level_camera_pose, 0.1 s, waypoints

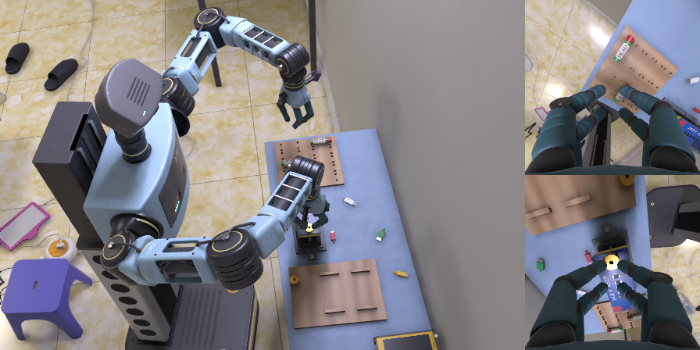R 4 1299 830, 1 100 8, -99 -1 17, 13, tips 18 -15 131, 19 14 131, -19 14 131, -19 -14 131. L -18 1260 1146, 0 100 -1, 62 -1 -79, 17, tips 19 17 131, 19 -17 131, -19 -17 130, -19 17 131. Base. Camera 1411, -7 80 60, 100 9 0
R501825457501600508401499517013t500500500i500500500m500500500r500500500 L496815537500600499562499421017t500500500i500500500m500500500r500500500 B500500500

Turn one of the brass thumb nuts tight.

R497825456493600505442500419014t500499501i500499500r500501499 Li500499500m500501500r500499500
